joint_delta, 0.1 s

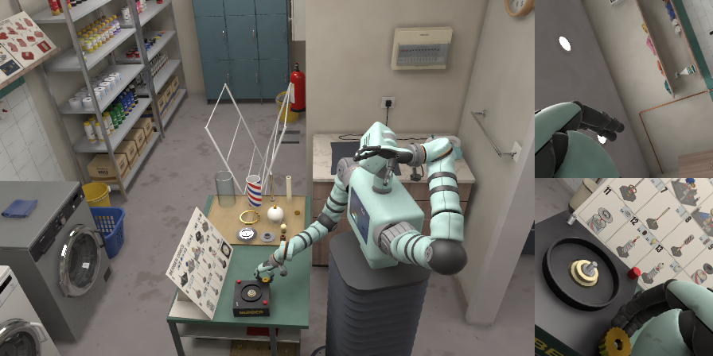R joints 12 9 -34 99 14 -101 89, 421 -116 938, 0 0 -100, 94 -35 0, 31, tips 12 16 105, 20 59 105, 5 60 105. L joints 160 92 -54 125 138 -133 52, 154 258 1711, 81 54 -21, -58 69 -44, 81, tips 13 10 103, 18 -89 104, 3 -90 105. Torso joints 442. Base. Camera 545 1124 2340, -11 -81 -57, -98 17 -6

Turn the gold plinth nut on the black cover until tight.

R502520492508517521472501t500501499i500501500m500501500 L500499500500500500501500t500500500i500500500 B500500500
